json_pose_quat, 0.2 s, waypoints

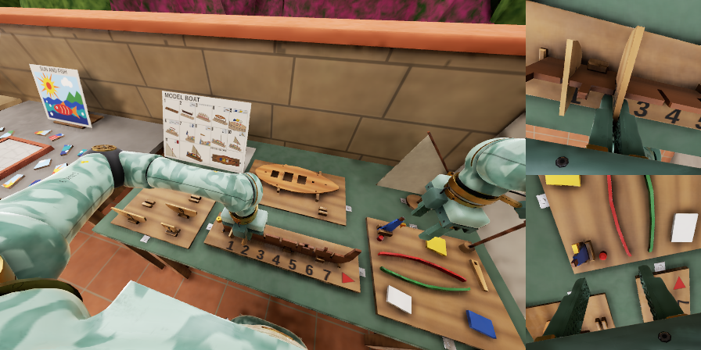R 453 -295 169, 0 0 -100, -100 -2 0, 55. L 339 135 65, -1 0 -100, 1 -100 0, 4. Base. Head 17 47. Camera 139 23 572, 65 20 -73, 29 -96 0
{"right": {"position": [0.453, -0.295, 0.169], "rotation": [0.000, -0.714, 0.701, -0.001], "gripper": 0.055}, "left": {"position": [0.339, 0.135, 0.065], "rotation": [0.000, 1.000, 0.007, -0.007], "gripper": 0.004}, "base": [0.000, 0.000, 0.000], "head": [0.299, 0.824]}

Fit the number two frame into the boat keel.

{"left": {"position": [0.340, 0.134, 0.060], "gripper": 0.000}}
